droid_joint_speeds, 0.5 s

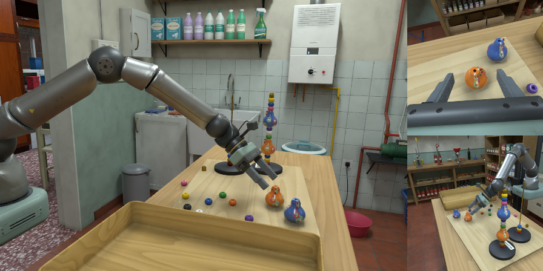R joints 65 51 7 75 -75 34 -83, 321 -720 89, -13 -76 -64, -98 18 0, 77. Torso joints 508. Camera -515 -803 406, 92 32 -22, 33 -94 2

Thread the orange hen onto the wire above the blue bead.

[0.01, 0.08, -0.01, -0.06, 0.00, -0.02, -0.01, 0.30, 0.000]
